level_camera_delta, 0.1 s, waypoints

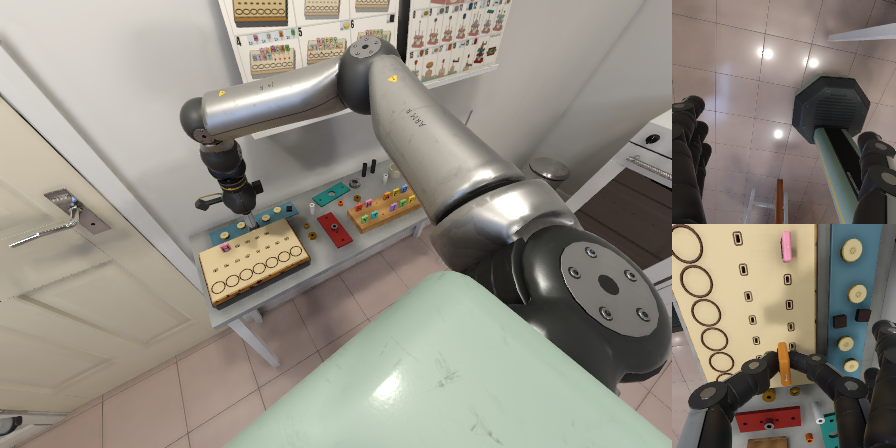R -235 523 432, -3 100 5, -50 -6 86, 1, tips 0 -10 144, 23 80 145, 0 8 146, -23 80 145. L -480 401 -48, 0 100 0, 80 0 61, 126, tips 0 76 145, 23 -74 147, 0 -74 147, -23 -74 147. Base. Head -37 51. Camera 661, 0 77 63, 100 0 0

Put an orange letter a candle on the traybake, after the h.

R440525480499504500499t500524486i500500500m500463474r500500500 L500500500500500500500 B500499500 E502500
